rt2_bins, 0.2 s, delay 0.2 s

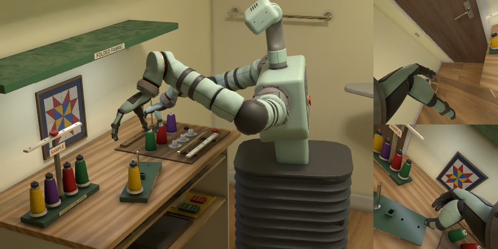R 516 -34 188, 8 16 -98, 99 -13 6, 29, tips 13 19 105, 17 61 105, 4 61 106. L 409 522 394, 0 0 -100, -71 -71 0, 81, tips 13 10 103, 18 -89 104, 3 -90 105. Base. Camera -63 1917 948, 21 -92 -34, -98 -21 -3

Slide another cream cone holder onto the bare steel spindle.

0 127 89 128 139 125 107 160 128 128 128 128 128 128 128 128 128 128 128 128 128 128 128 0 128 128 128 128 128 128 128 128 128 128 128 128
